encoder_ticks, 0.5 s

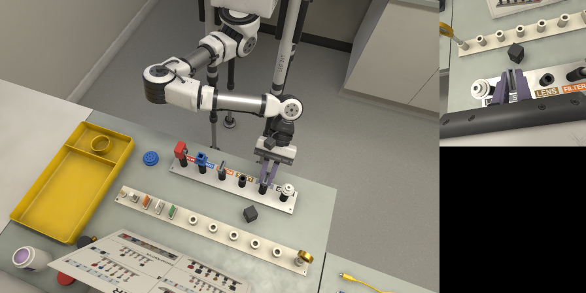R joints 25 101 -87 131 -122 97 104, 667 238 111, 69 0 -72, 0 -100 1, 13. Torso joints 647. Base. Camera 1035 245 903, -47 -19 -86, -36 93 -1
2332,3192,1057,3533,658,3156,3231,13,647,0,0,2048

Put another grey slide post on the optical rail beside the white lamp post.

2329,3178,1029,3538,633,3148,3244,0,647,0,0,2048
